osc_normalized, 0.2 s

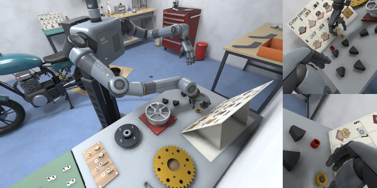R 705 31 49, 3 2 -100, 82 57 3, 48, tips 17 14 124, 26 79 125, 6 79 124, -13 40 67. L 519 346 185, 0 0 -100, -76 65 0, 96, tips 17 13 122, 29 -106 123, 6 -107 125, -18 -107 121. Base. Camera 689 -622 668, -39 65 -66, 88 47 -6

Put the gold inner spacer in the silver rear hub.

[0.010, 0.003, -0.020, 0.000, 0.000, 0.000, 0.15, 0.000, 0.020, -0.003, 0.000, -0.010, -0.001, 0.000, -0.010, -0.001, 0.000, 0.000, 0.000, 0.000, 0.000, 0.000, 0.000, 0.000, 0.000, -1.00, 0.000, 0.000, 0.000, 0.000, 0.000, 0.000, 0.000, 0.000, 0.000, 0.000, 0.000, 0.000, 0.000, 0.000, 0.000]
